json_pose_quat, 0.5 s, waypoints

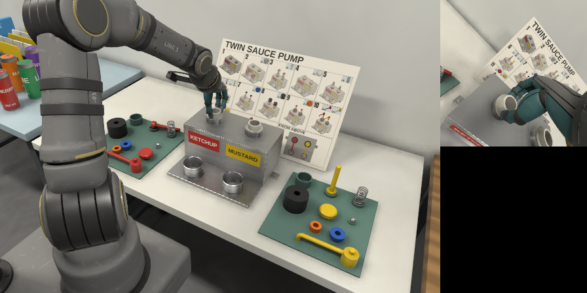R 548 67 144, 0 0 -100, 100 -5 0, 27, tips 13 19 104, 20 58 105, 5 58 105. Base. Camera -136 -322 616, 70 38 -60, 49 -87 2
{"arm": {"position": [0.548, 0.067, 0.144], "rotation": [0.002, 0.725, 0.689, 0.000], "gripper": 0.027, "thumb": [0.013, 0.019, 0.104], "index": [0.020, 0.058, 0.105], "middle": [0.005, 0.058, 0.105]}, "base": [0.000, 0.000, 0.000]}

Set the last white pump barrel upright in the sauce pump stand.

{"arm": {"position": [0.547, 0.067, 0.144], "rotation": [0.002, 0.725, 0.689, -0.001], "gripper": 0.032, "thumb": [0.012, 0.016, 0.105], "index": [0.021, 0.061, 0.105], "middle": [0.005, 0.061, 0.105]}}
